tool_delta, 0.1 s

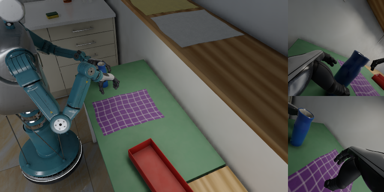R -189 799 921, 2 100 2, 78 -3 62, 62, tips 15 8 124, 21 85 126, 4 86 125. L -269 849 1152, 37 26 -89, -92 0 -38, 82, tips 16 1 125, 21 -96 126, 4 -97 125. Base. Camera 938, 1 68 74, 100 -1 0

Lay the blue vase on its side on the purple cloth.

R500500500500500500501t500500500i500500500m500501500 L500501522500500500493t500496500i500504500m500505500
